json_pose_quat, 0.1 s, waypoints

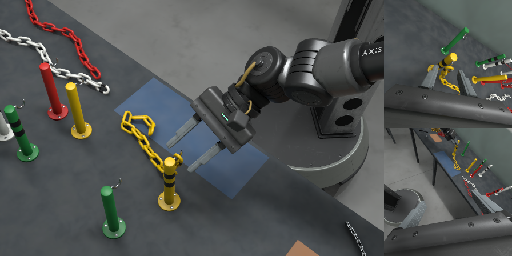R 450 -81 1127, 6 73 -68, 87 30 40, 110. L 475 562 913, 71 28 -65, 61 -70 36, 46. Camera 532 1017 1641, -9 -57 -82, -100 8 4
{"right": {"position": [0.450, -0.081, 1.127], "rotation": [0.179, -0.469, -0.787, -0.360], "gripper": 0.110}, "left": {"position": [0.475, 0.562, 0.913], "rotation": [0.023, 0.823, 0.384, 0.419], "gripper": 0.046}}

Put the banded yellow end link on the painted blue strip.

{"right": {"position": [0.450, -0.082, 1.127], "rotation": [0.179, -0.469, -0.786, -0.361]}, "left": {"position": [0.484, 0.565, 0.906], "rotation": [0.027, 0.821, 0.381, 0.423]}}
